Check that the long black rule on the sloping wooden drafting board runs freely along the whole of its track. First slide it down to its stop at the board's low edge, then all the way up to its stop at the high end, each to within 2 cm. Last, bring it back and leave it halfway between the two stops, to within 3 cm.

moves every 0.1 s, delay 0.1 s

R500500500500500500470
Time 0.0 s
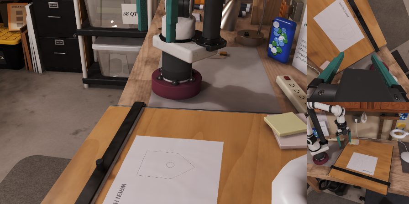C531 R503555407500600500438500578080

R498503498500498500500
R494507495500495499500
R488514491499493499500
R482521486499490499500
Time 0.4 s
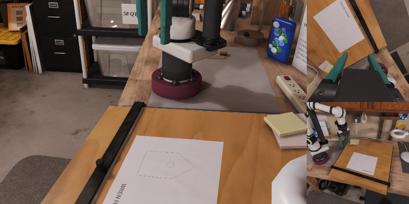C531 R501557406501600500434501575052

R477527483499488499500
R474531481499488499500
R474533480498488499500
R474534480498488499500
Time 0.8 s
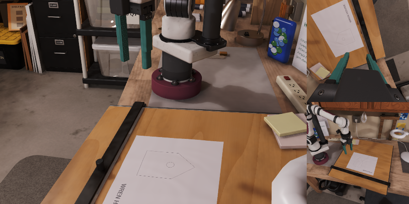C531 R491569399503600500422503563050

R474535480498488499500
R475536480498488499500
R476538482498488499500
R478539483498488500500
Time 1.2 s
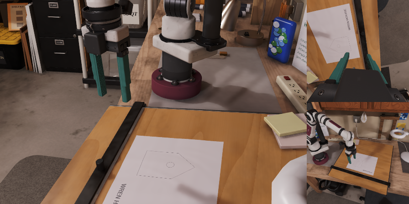C531 R480584391507600499413506548050

R482539485498488500500
R486537487498488499500
R492531491498489499500
R496523496498491500500
